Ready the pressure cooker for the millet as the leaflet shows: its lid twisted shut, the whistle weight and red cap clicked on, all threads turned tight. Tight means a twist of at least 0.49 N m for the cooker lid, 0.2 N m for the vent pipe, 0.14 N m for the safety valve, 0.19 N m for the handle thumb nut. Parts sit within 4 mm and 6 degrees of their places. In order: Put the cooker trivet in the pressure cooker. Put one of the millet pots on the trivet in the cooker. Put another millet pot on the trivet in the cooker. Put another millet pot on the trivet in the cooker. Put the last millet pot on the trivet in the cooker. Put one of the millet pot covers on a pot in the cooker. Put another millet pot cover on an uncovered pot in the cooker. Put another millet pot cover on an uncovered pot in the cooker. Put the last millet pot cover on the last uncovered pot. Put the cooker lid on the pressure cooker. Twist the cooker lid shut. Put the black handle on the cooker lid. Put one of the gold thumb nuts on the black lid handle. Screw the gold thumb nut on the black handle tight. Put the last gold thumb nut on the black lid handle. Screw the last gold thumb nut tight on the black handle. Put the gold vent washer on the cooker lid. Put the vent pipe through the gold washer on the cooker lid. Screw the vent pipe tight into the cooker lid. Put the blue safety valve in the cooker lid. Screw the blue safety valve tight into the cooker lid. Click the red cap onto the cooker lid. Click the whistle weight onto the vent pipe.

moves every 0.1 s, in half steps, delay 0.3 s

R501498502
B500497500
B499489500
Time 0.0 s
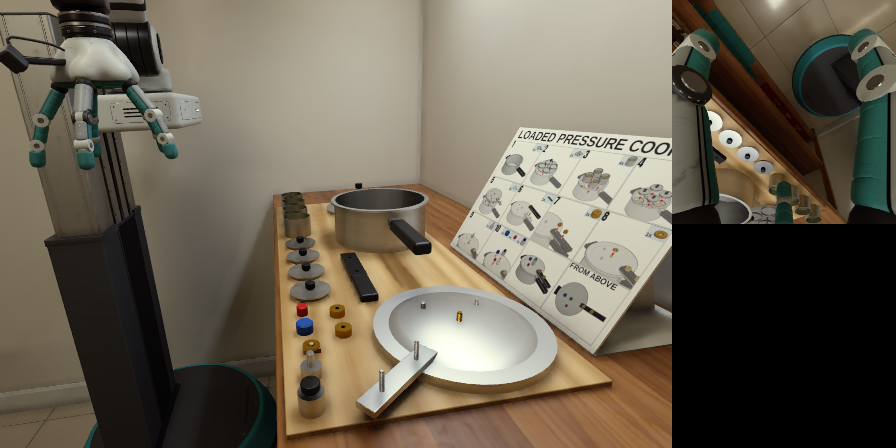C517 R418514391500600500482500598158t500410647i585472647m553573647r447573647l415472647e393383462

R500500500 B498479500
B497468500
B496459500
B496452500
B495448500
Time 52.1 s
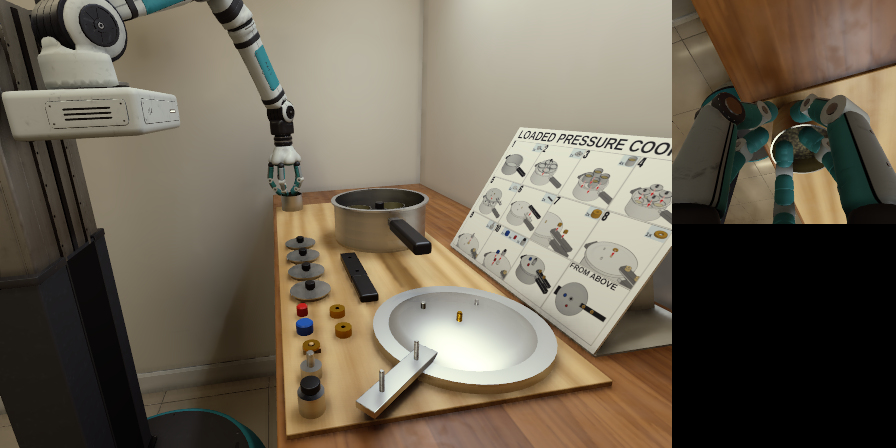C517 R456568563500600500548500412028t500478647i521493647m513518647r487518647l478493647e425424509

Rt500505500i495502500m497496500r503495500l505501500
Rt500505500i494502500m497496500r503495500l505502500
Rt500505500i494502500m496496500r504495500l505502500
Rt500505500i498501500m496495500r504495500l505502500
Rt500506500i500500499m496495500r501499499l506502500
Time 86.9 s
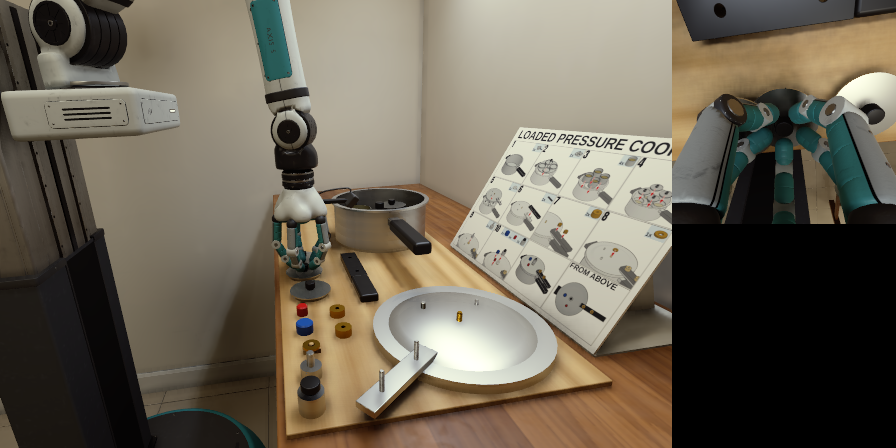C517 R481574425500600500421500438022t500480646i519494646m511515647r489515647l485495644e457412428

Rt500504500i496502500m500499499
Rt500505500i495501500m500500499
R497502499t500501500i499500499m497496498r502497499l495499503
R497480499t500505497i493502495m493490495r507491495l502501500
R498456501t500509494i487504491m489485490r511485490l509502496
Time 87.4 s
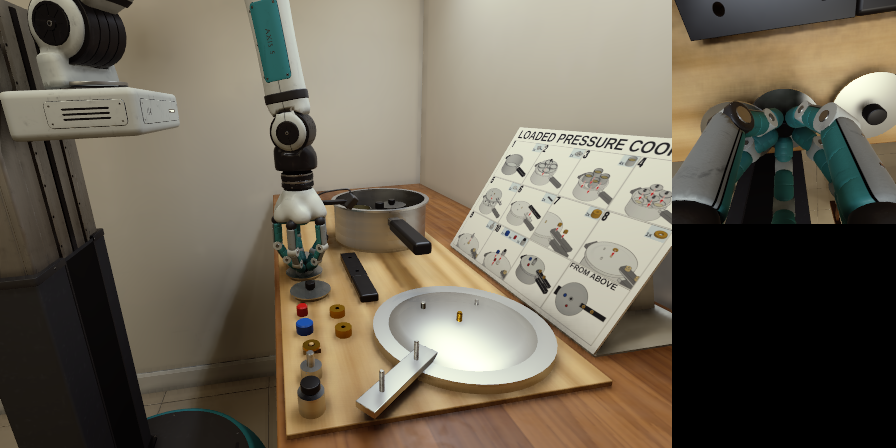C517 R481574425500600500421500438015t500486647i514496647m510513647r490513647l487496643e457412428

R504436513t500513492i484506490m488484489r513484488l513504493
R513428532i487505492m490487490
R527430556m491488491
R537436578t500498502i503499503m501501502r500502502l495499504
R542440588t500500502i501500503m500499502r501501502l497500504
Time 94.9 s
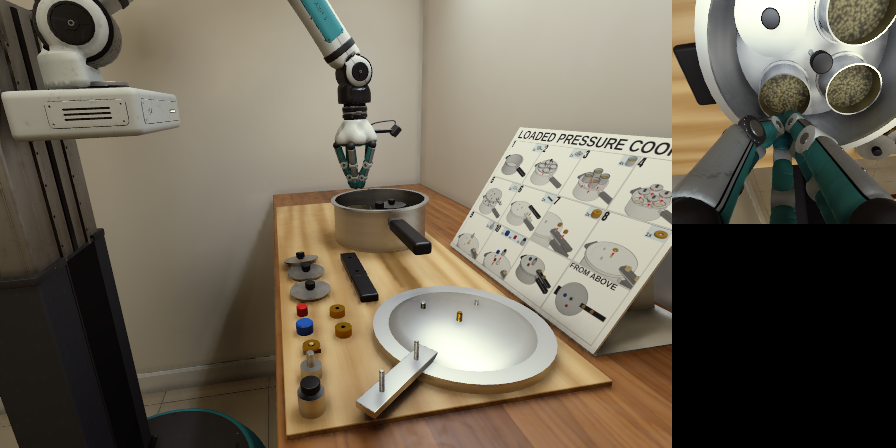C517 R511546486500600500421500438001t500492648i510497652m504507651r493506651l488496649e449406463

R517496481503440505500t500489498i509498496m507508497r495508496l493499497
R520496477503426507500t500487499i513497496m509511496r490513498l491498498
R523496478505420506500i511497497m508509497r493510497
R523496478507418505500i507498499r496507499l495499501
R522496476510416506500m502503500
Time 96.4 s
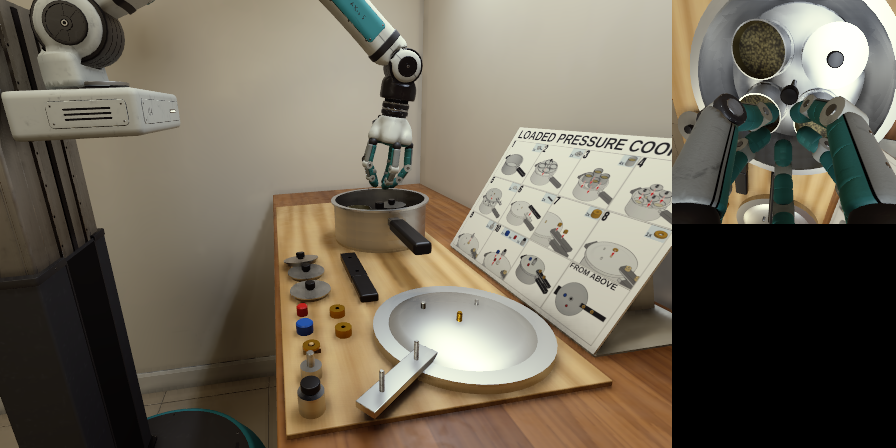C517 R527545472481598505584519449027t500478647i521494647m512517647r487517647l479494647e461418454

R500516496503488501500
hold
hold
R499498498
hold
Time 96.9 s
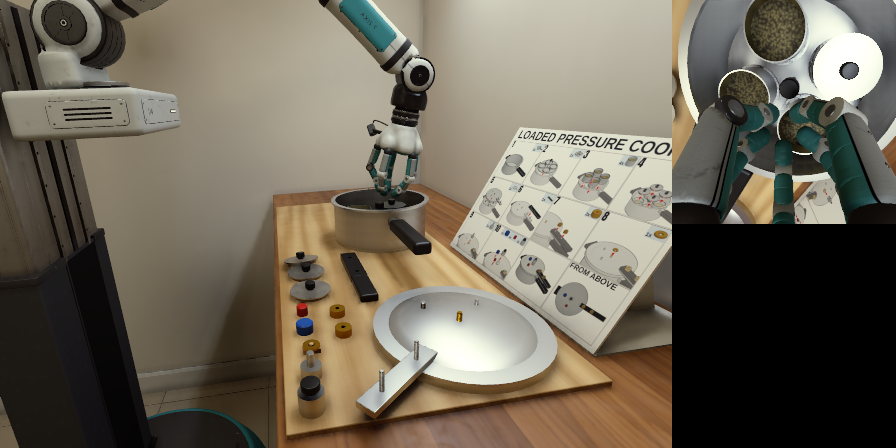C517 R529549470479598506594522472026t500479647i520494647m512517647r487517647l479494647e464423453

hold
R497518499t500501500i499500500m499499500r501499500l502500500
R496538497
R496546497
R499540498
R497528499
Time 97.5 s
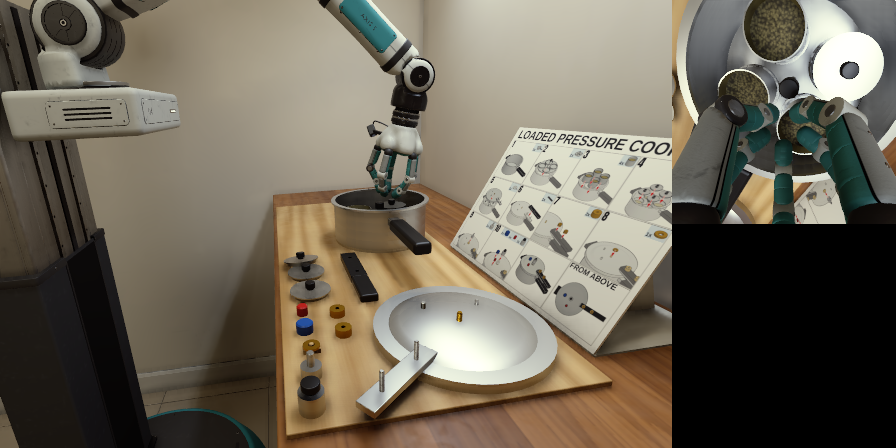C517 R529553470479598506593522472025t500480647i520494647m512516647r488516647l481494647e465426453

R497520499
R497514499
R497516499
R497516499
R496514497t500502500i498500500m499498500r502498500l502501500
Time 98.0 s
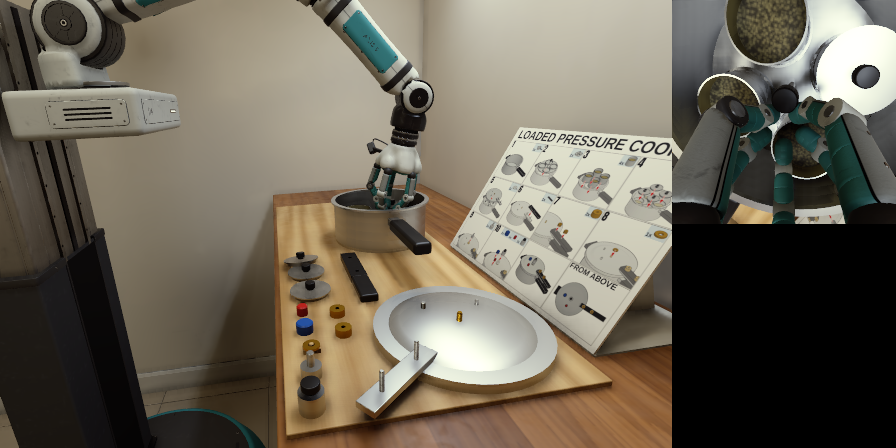C517 R529561471479598506593522472024t500480647i519494647m511516647r488516647l481494647e467431454

R496506497t500505500i495501500m497496500r504496500l505502500
Rm497496500
Rt500505500i494502500m497495500r504495500l505501500
Rt500505500i494502500m497495500r503495500l506502500
Rt500505500i494502499m496495499r503495499l506502499
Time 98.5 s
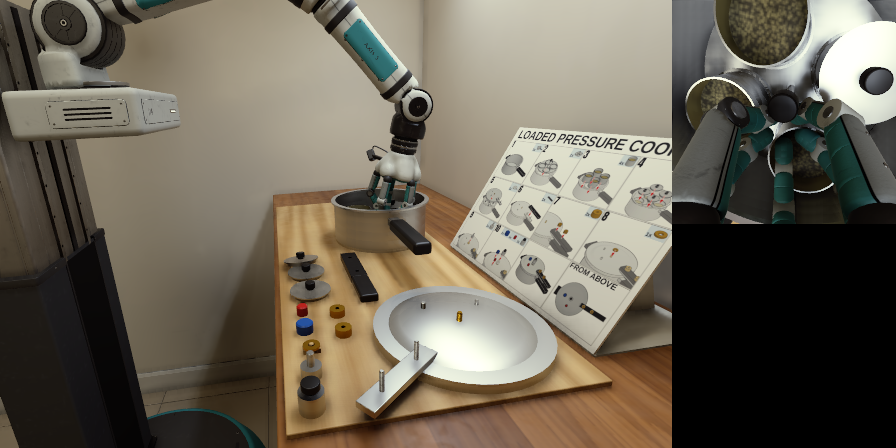C517 R528564470479598506593522472018t500483647i517495647m510514647r490514647l484495647e468433454

Rt500505500i498501499m496495499r504494499l502501499
R497498499t500505500i499500499m496494500r501499499
R496498500t500506500m495493501r500499499
R494498501502498499500t500505499i497501499m496494501r502498498l503501499
Rt500504497i493502496m496493494r505493496l507502496
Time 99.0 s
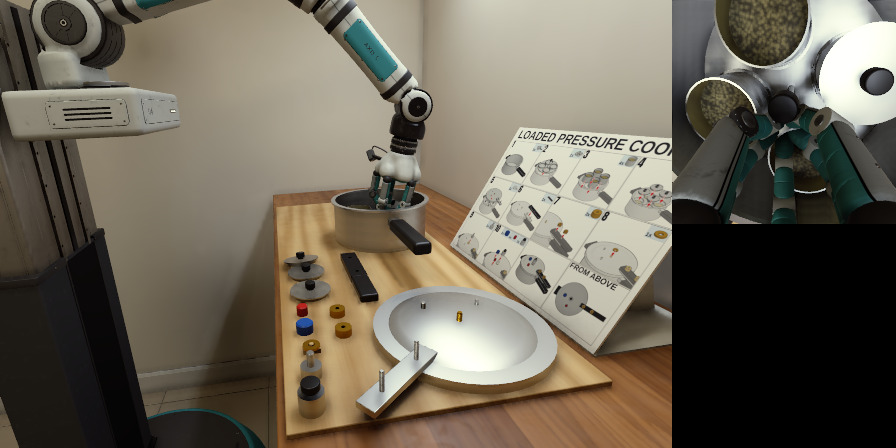C517 R528564471479598506594522472007t500489647i513496648m507510648r493510648l487496648e468433454

R493498499500500500500
hold
Rl507502497
hold
R497498499m496494496
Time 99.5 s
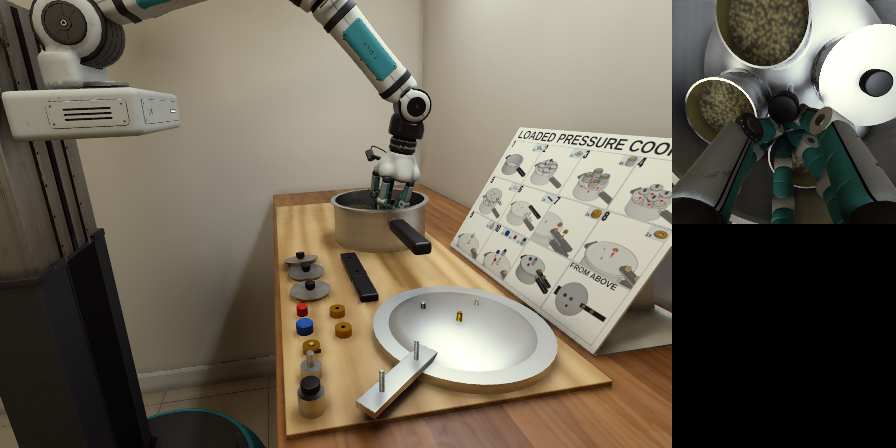C517 R528564471479598506594521473003t500492647i513496647m506508649r493508647l488496647e468432454

hold
hold
R499498498
R501498497i493502497
R503498496
R505498497m496494496
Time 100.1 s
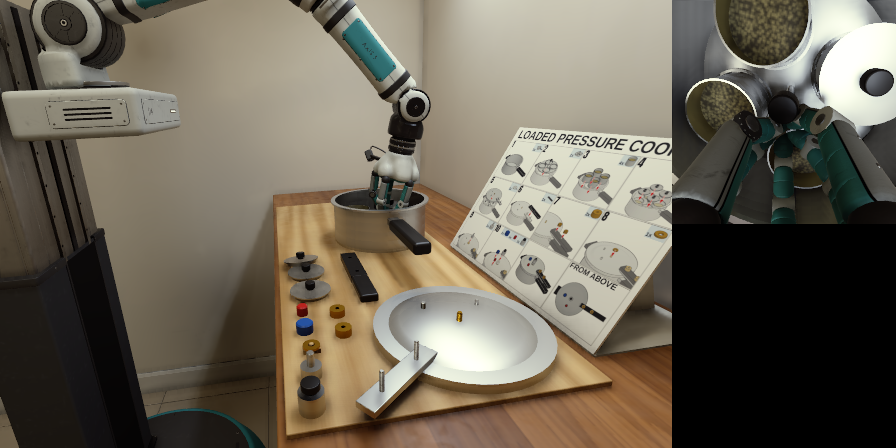C517 R528564471479598506594522473003t500492646i513496647m506508648r493508647l488496647e468432454

R505498497t500508495i486505492m492488491r508489492l514505492
R505498497t500514491i478507485m486481484r514482485l522508485
Rt500515490i476508483m485480482r515480483l524509483
hold
Ri478508484r514482485l519511486
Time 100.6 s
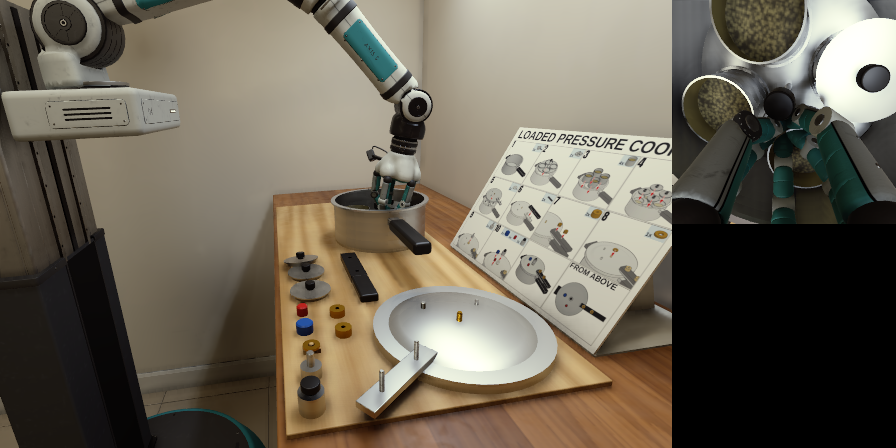C517 R529564471479598506594522473002t500492646i512496647m506507647r494507646l488495647e468433454

hold
Rl518512486
hold
R501500497
R503500496
hold
Rl518513486
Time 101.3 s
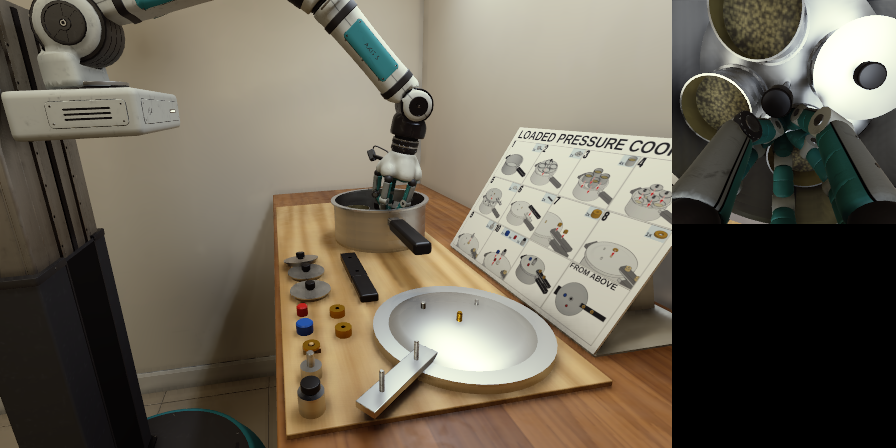C517 R529564471480598506594521473000t500493645i511495647m505506647r495506646l491494646e468433454

hold
hold
R496500497l517514486
hold
R495500498
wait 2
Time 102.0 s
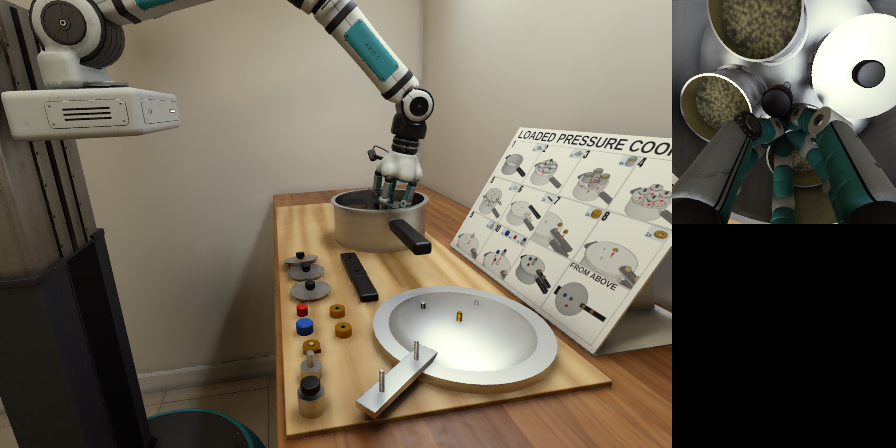C517 R529564471480598506594521473000t500493645i511496646m505506647r495506646l491494646e468433454

hold
R496498497503500505500t501513491i479508485m486482484r513483485l516514487
R496498497503500512500t501512492i480507487m487483486r512484487l514514489
R496500497505500515500t501511493i481507488m488484487r511485488l513514490
R497500499504500513500t501511493i482507488m488485487r511486488l512514490
R495500498503500512500t501511494i483507489m489485488r510486489l511514491
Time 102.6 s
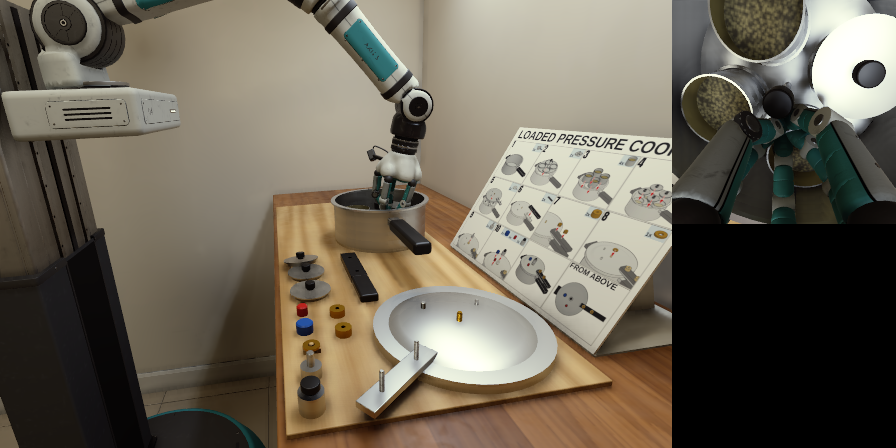C517 R529564471476597507593525473000t500494645i511496647m505507647r495506646l491494646e469435453

R495500498502500508500t501510493
Rt501510493i483506489l510514491
R497500499t501508495i487505492m492489491r508489492l508510493
Rt500503499i496502498m497496498r503496498l503504498
R497498499501500497500t500500501i501500500m500501500r499500500l499500500
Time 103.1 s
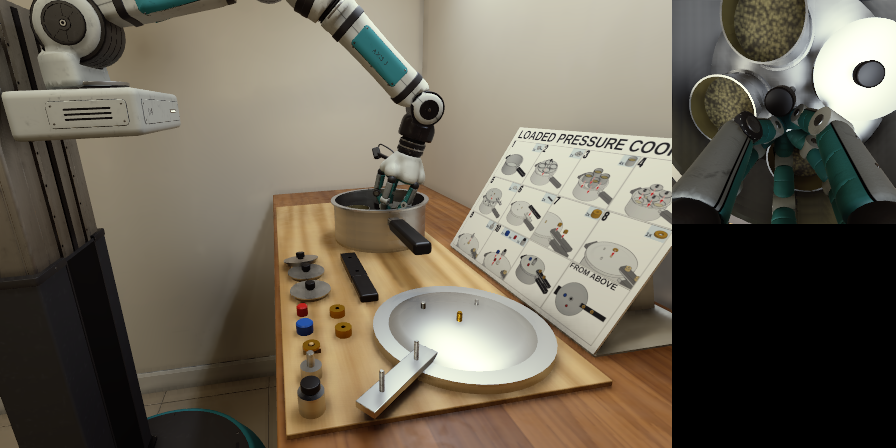C517 R528564471469595509591532473000t500493646i511495647m505507647r495507646l491494647e470439453

R499496498499500494500t500499500
R499494498499500494500m500500499r500501499l500500499
Rt500495499i502499499m502503499r498503499l498500499
R499496498499500498500t500494500i502500499m502503499r498504500l498501499
Ri501500499
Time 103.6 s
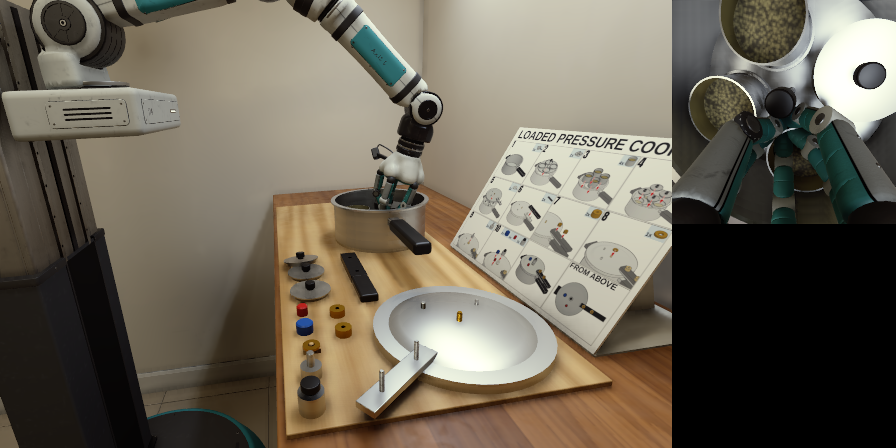C517 R528564471472596508592529473004t500492647i514495648m507509648r493508647l488494648e469437453

hold
hold
R501484497i499501500
R503472496
R501462497499500498500
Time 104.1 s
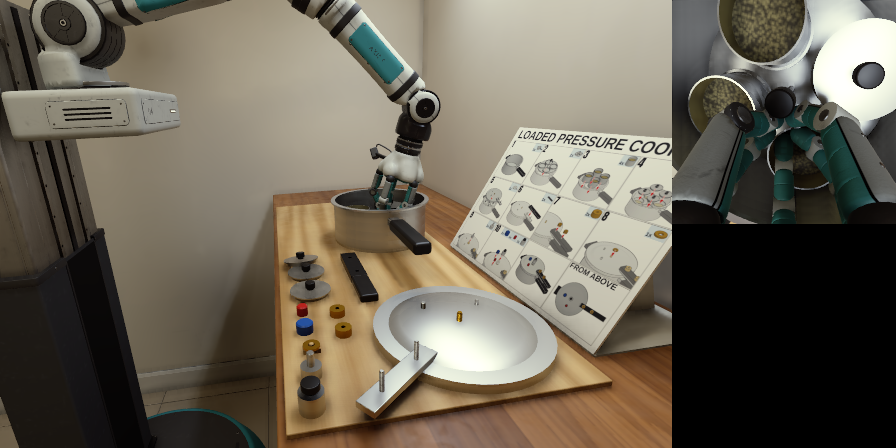C517 R529564471473596508592528473013t500486646i515495647m509512647r491512647l485494647e469436453

R498458496499500494500
R499446498497500484500l500501500
R494440501494500478500t500498500i502499500m501501500r499501500l499500500
R483446515492500473500t500494500i505498500m503504500r497504500l496499500
R473466526491500471500t500491500i508497500m505507500r495507500l492498500
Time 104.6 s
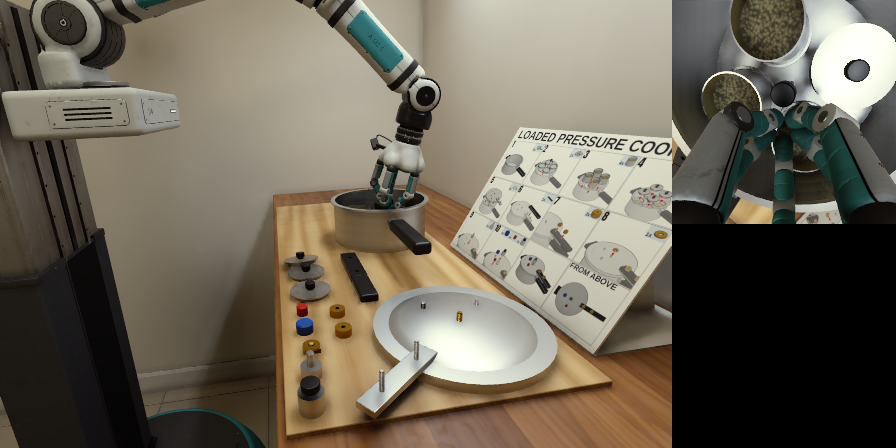C517 R529556470476597507593525473014t500485646i514496647m509512647r491512647l485494647e466427453

R468492531493500477500t500492500i508497500m505507500r495507500l492498500
R471510527496500487500l494498500
R481512516499500494500
R492504506t500499500
R497500499500500500500
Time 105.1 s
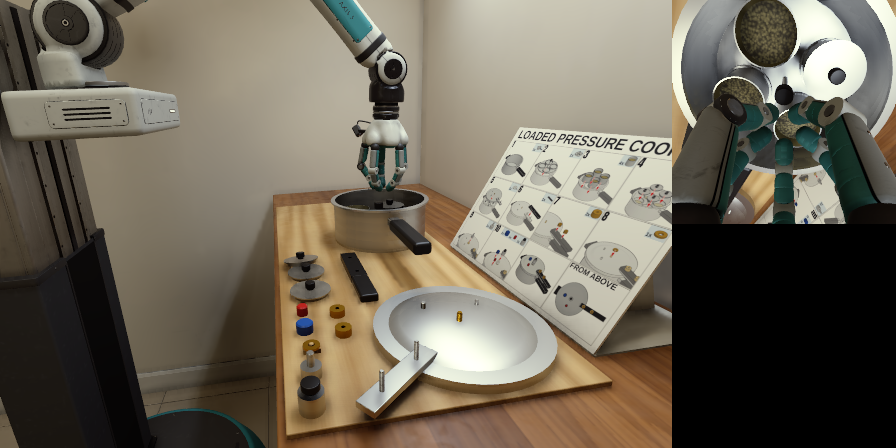C517 R524547476499600500596502472029t500477646i521493646m513518647r487518647l479493647e456412458

hold
hold
hold
R496522497t500501500i499500500r500499500l501500500
R496544497
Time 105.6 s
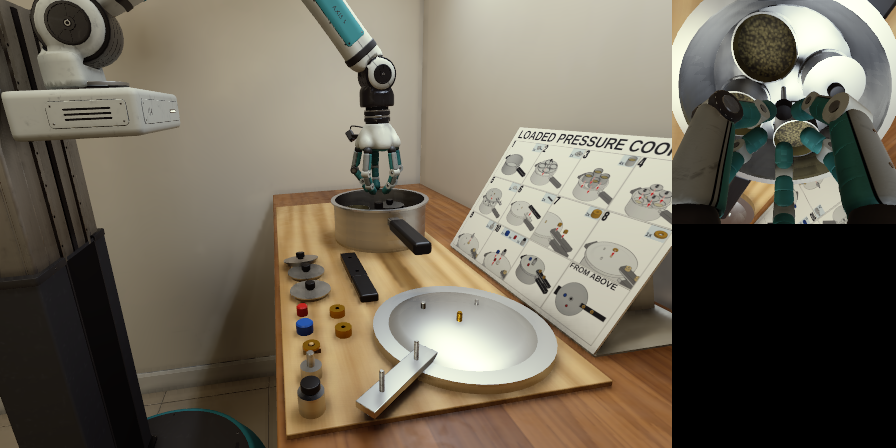C517 R523549477500600500596500472033t500475646i523492646m514520647r486520647l477492647e455412459

R498548496
R499534498t500501500i499501500m499498500r502498500l502501500
R498518496t500504500i496502500m497496500r504496500l505502500
Ri496502500m497496500r504496500
Rt500504500i495502500m497496500r504495500l505502500
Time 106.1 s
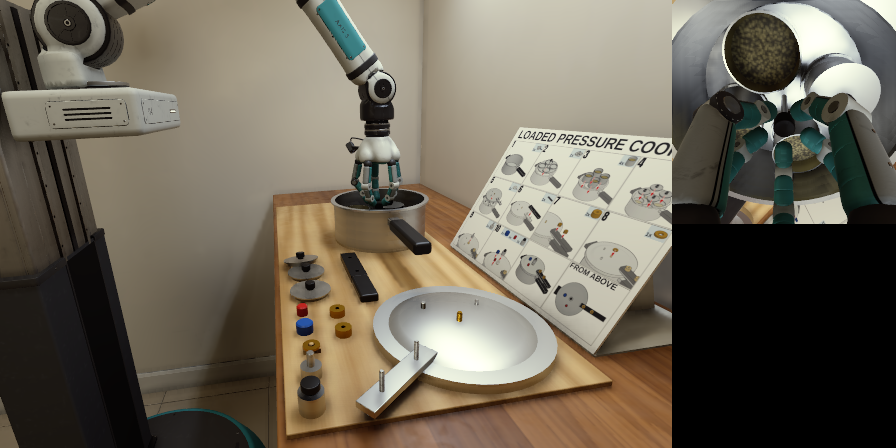C517 R523558477500600500596500472032t500476646i522492646m514520647r486519647l478492647e459417460

R497498499t500504500i495501500m497495500r503495499l505502500
Rt500504500i495501500m497496500r501499499l505502500
Rt500504500i495501500m499499499l506502499
Rt500504500i495502500m500500499l501500499
Ri500500499
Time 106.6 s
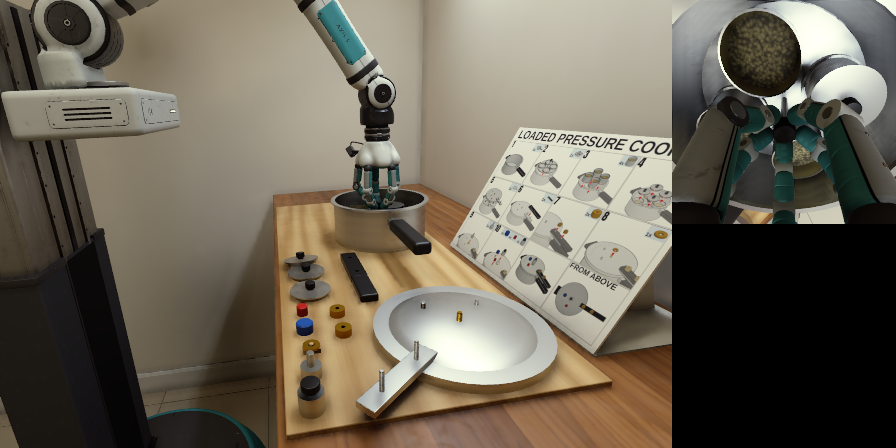C517 R523559477500600500596500472020t500482646i517494647m511515648r489515648l483495647e459418460

Rt500508495i486505491m490486491r509487492l516505491
Rt500516489i475508481m482475481r517476482l528509481
Rt500516489i474508482r517476481l528509481
Ri475508483r516478483
R499496498i476509483m483478483
R499494498500502500500
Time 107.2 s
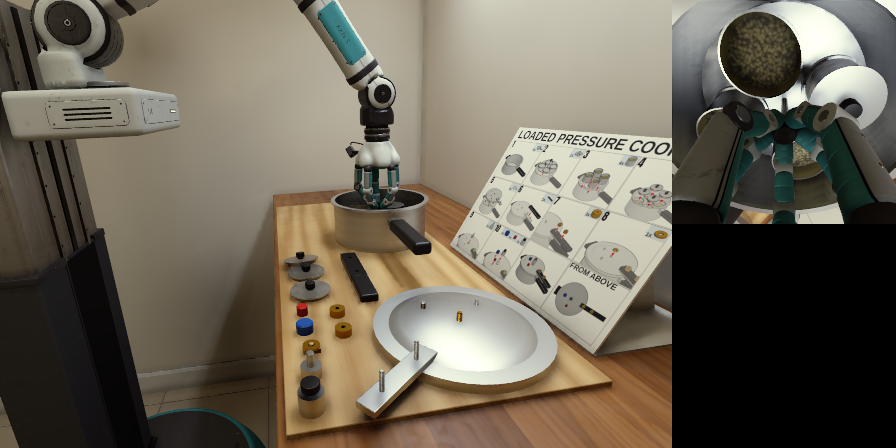C517 R523559477500600500596500472016t500486645i514495646m510513646r490514646l485495647e459418460

R501496497
R504498498500502500500
R502498499502502499500t500517489i475510481m482477481r516478481l528510480
Rl528511480
Rt500516490i476509483m483479483r515479483l526510482
hold
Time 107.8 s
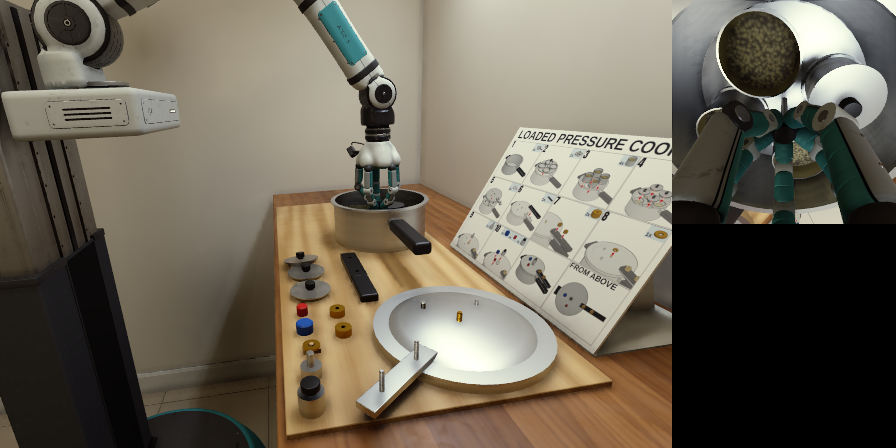C517 R524559477500600500596500471016t500486645i514495646m510513647r490514646l485495647e460418460

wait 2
R501498497500502500500
R501498497500504500500
Rt500517489i475510482m482478481r516478482l528511480
Rt500520487i472511479m480475478r518475479l531512477
Rt500522485i469512475m478473474r520473475l533512473
Rt500523484i468512474m478472473r520472474l534513472
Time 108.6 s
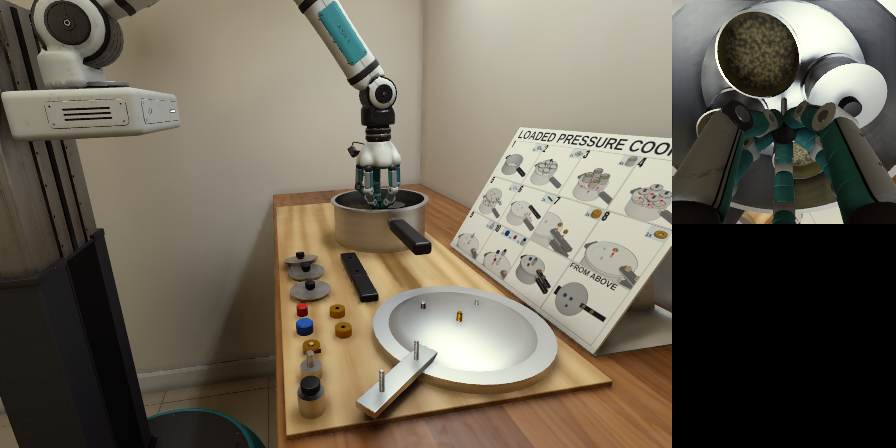C517 R524559477500600500595500469016t500486646i514495646m510513647r490514646l485495647e460418460

Rt500518488i475510481m482478481r516477481l527510480
Rt500506497i491504495m493492495r506492495l510504495
Rt500499500i501500500m500500501r500501500l500500501
Rm500501500l499500500
Rt500499500m500501500r500501500
Rt500500499i500500499m500501499r500500499l500500499
Rt500498499i502500499m502502499r498502499l498500499
Rt500495500i506499500m503505499r497504500l494499499
Rt500493500i507499500m503504500r497504500l494498499
Rt500496501i505499501r498502501l496499500
R498492496m500501500
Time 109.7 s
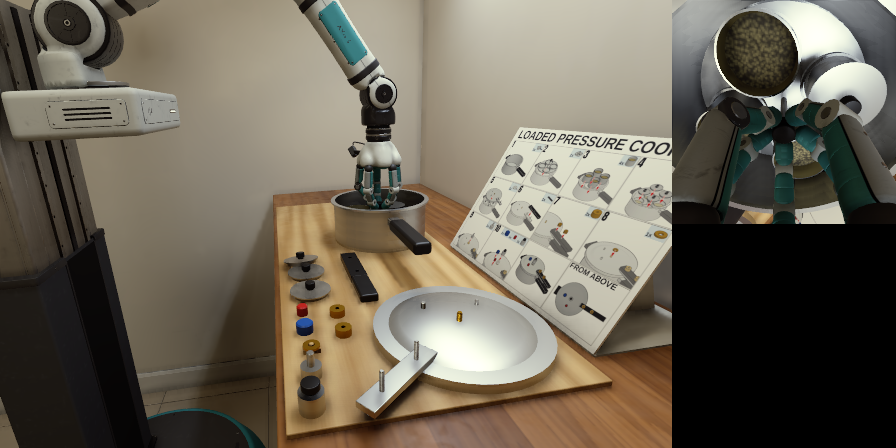C517 R524559477500600500595500469024t500481646i517494646m512516646r488517646l481494647e460418460

R498470496
R496446497t500498500i502499500m501502500r499501500l499499500
R490432494
R478432482497504499500
R448460456495510498500l499500500
